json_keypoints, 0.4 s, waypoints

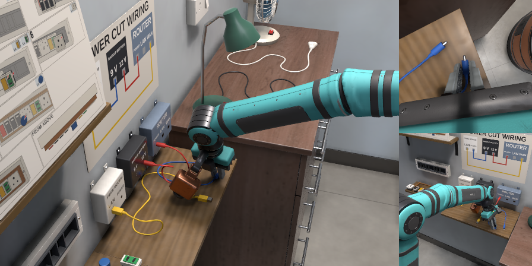R 666 -113 17, -4 -33 -94, -99 12 0, 15. Base. Camera 311 924 921, 30 -76 -57, -93 -37 0
{"arm": {"points": [671.3, -73.0, 130.2, 683.6, -115.2, 17.2, 648.7, -110.9, 17.3]}, "base": [0.0, 0.0, 0.000]}

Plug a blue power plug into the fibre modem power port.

{"arm": {"points": [671.5, -68.1, 128.3, 683.7, -114.7, 17.0, 649.0, -110.4, 16.9]}, "base": [0.1, -0.3, 0.000]}
